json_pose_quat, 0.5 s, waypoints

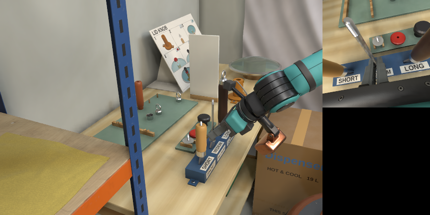R 443 266 74, 68 20 -70, 28 -96 0, 4. Camera -19 897 545, 66 -61 -44, -70 -71 -6
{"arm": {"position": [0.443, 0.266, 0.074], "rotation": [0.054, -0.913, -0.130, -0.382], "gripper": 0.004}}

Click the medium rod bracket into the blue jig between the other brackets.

{"arm": {"position": [0.428, 0.261, 0.111], "rotation": [0.053, -0.919, -0.125, -0.371], "gripper": 0.026}}
